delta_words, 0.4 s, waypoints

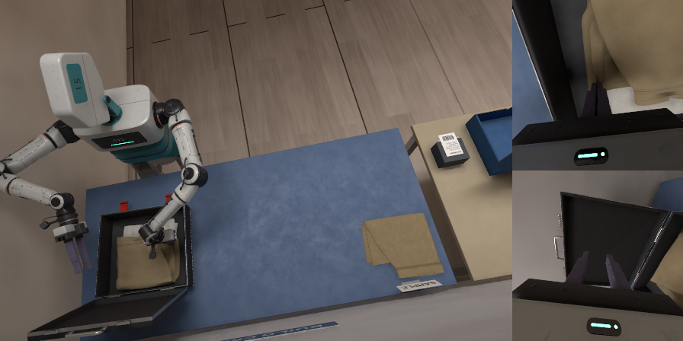R -773 1150 98, 29 34 -90, -4 94 34, 42. L -583 1501 241, 0 100 0, -99 0 -16, 2. Base. Camera 1556, -11 92 36, 99 12 0

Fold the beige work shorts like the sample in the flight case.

R right 0 L right 14 down 1 away 3 tipaway 0 close 2
